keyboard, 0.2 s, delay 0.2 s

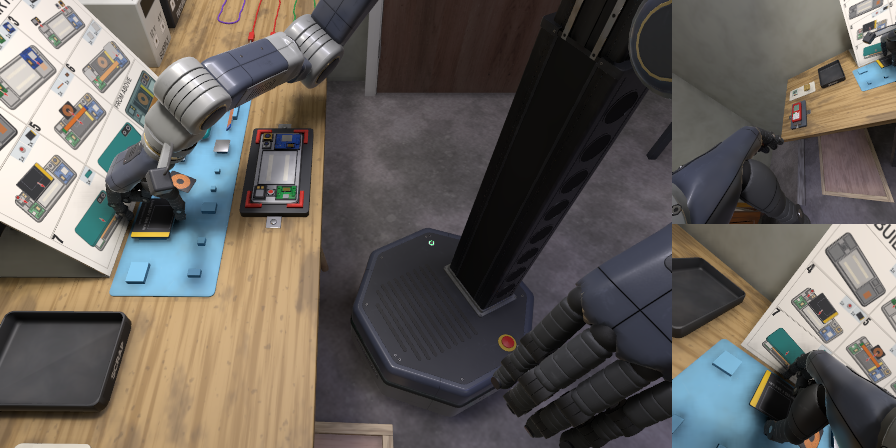R -285 544 422, 0 100 0, -100 0 1, 43, tips 15 7 125, 15 87 126, 6 44 74, -10 40 66, -21 39 60. L 167 304 117, 0 100 0, 89 0 45, 96, tips 15 12 123, 21 -106 124, 4 -106 125, -13 -107 122, -28 -104 102. Base. Camera 1420, -1 81 59, 100 1 0

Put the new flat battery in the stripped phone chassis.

R> a1 x1 thumb 0 2 0 index 0 -2 0
